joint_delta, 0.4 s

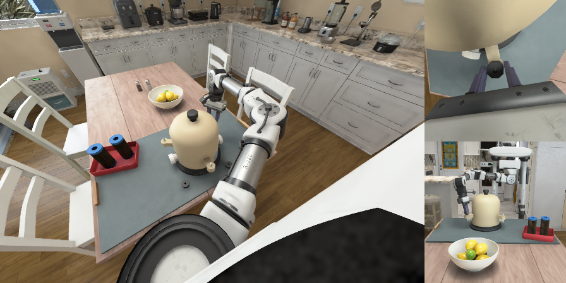R joints 63 99 -101 64 113 -91 57, 766 -305 146, -11 17 -98, 85 53 0, 38. Torso joints 624. Base. Head -27 49. Camera 240 -36 652, 58 -30 -76, -45 -89 0

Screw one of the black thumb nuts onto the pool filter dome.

R503499502501502505532500 B500500500 E500500
